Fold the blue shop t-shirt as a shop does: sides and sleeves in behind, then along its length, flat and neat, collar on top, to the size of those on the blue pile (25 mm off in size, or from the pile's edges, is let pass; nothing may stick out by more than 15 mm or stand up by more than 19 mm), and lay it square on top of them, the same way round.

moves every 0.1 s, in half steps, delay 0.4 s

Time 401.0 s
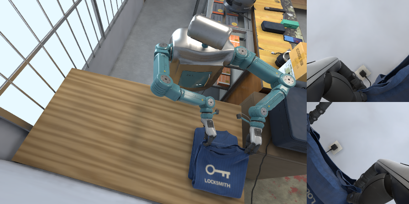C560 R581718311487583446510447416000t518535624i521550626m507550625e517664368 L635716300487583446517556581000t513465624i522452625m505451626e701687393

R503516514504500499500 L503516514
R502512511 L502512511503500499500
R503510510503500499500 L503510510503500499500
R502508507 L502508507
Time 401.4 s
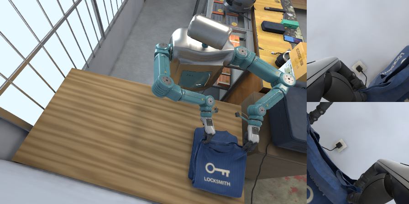C560 R582722315487585449511450414000t518535624i521550626m507549625e518666368 L636721304488585449517552584000t513465624i522452625m505451626e703688396

hold
hold
hold
hold
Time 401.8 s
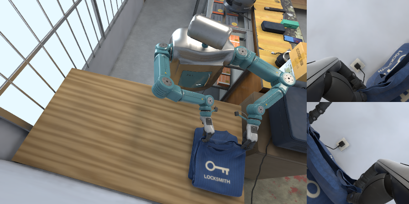C560 R583725318488586451510452413000t518535624i521550626m507549625e518667368 L637724307488586451517550585000t513465624i522452625m505451626e704689397

hold
L499498502
hold
hold
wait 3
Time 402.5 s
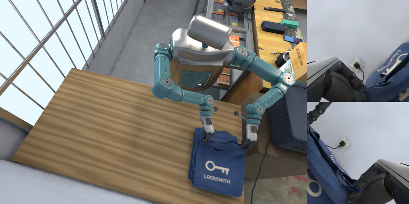C560 R583726318488586451510452413000t518535624i521550626m507549625e518668368 L637724308488587451518550585000t513465624i522452625m505451626e704689398

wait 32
R501502503 L501502503
R501504504 L501504504
R502508507502500501500 L502508507502500501500
R503510510503500499500 L503510510503500499500e503494503
R503514514503500499500 L503514514503500499500
R503516516 L503516516
R505518517502500501500 L504522518503500499500
R506520519503500499500 L506522519503500499500
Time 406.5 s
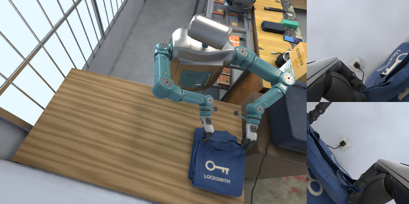C560 R583727319488587452510453413000t518535624i521550626m507549625e519668368 L637725308488587452517550585000t513465624i522452625m505451626e704689398

R505522521503500499500 L505524521
R503524520e509508499 L505524521502500501500
R504524518502500501500 L506524519
R506522519 L506526519503500499500
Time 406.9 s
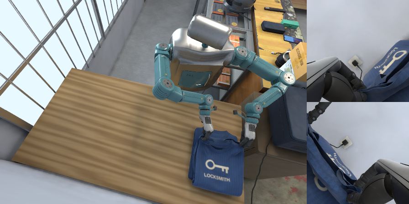C560 R584730322488587453510454412000t518535624i521550626m507549625e519670367 L638729312489587453518549586000t513465624i522452625m505451626e705689400

R506524519 L504526518
R504524518 L504526518
R503522516 L504524518
R503520514 L503520516
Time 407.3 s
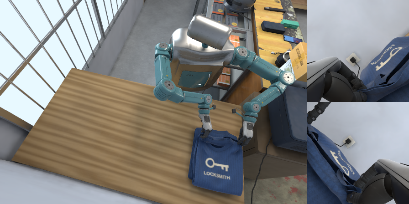C560 R585735326489588454510455411000t518535624i521550626m507549625e521673367 L639734316488588454518548586000t513465624i522452625m505451626e707691403

R504518512 L504518512
R503514510 L503516510
R502510507 L502512507
R500506506 L501506504
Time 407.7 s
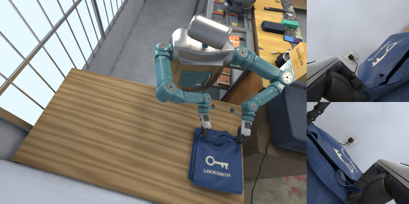C560 R586740330488588454510455411000t518535624i521550626m507549625e523676367 L640739320489588454518547586000t513465624i522452625m505451626e708693405

hold
hold
R500502500
hold
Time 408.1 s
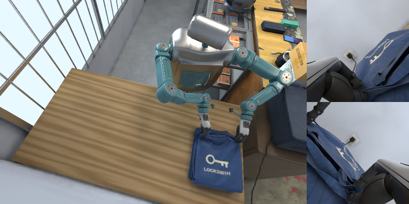C560 R586743332488588454510455411000t518535624i521550626m507549625e525679367 L640743322489588454518547586000t513465624i522452625m505451626e708694407

hold
hold
hold
hold
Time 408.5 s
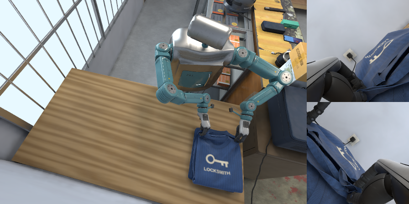C560 R586744333488588454510455411000t518535624i521550626m507550625e525679367 L640743322489588454518547586000t513465624i522452625m505451626e708694407

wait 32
R501500503 L501502503
R502500505e506494500 L501502504
R503502510 L502502507
R504502512 L503502510
R503504516 L504504512
R505504517 L504504512
R504504518 L503504514
R506504519 L503504514
